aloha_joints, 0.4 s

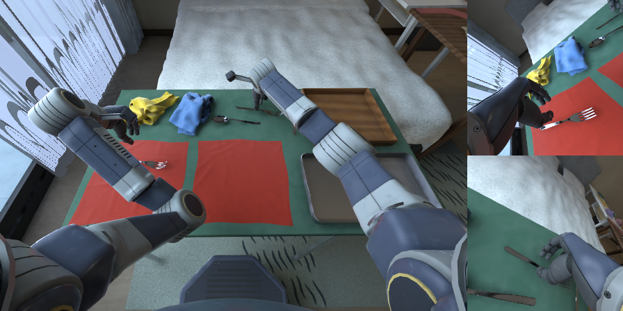R joints 1 65 -56 34 23 -61 48, 700 -96 831, -2 -1 -100, 97 -24 -1, 22, tips 15 28 124, 24 65 126, 6 65 125, -10 40 66, -21 39 60. L joints -24 40 57 109 -13 -101 -41, 465 300 922, 0 0 -100, -100 -1 0, 20, tips 15 -30 125, 24 -64 126, 6 -64 125, -10 -40 66, -22 -39 60. Torso joints 549. Base. Head 0 57. Camera 74 0 1402, 56 0 -83, 0 -100 0
[-0.421, 0.692, 0.991, 1.910, -0.226, -1.757, -0.708, 0.20, 0.015, -0.030, 0.125, 0.024, -0.064, 0.126, 0.006, -0.064, 0.125, -0.010, -0.040, 0.066, -0.022, -0.039, 0.060, 0.015, 1.134, -0.971, 0.592, 0.396, -1.066, 0.833, 0.23, 0.015, 0.028, 0.124, 0.024, 0.065, 0.126, 0.006, 0.065, 0.125, -0.010, 0.040, 0.066, -0.021, 0.039, 0.060, 0.549, 0.000, 0.000, 0.000, -0.001, 0.999]

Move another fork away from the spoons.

[-0.420, 0.692, 0.991, 1.910, -0.226, -1.756, -0.708, 0.20, 0.015, -0.030, 0.125, 0.024, -0.064, 0.126, 0.006, -0.064, 0.126, -0.010, -0.040, 0.066, -0.021, -0.039, 0.059, 0.051, 1.089, -0.985, 0.662, 0.362, -1.067, 0.867, 0.23, 0.015, 0.028, 0.124, 0.024, 0.065, 0.126, 0.006, 0.066, 0.126, -0.010, 0.040, 0.067, -0.021, 0.038, 0.060, 0.550, 0.000, 0.000, 0.000, -0.001, 0.998]
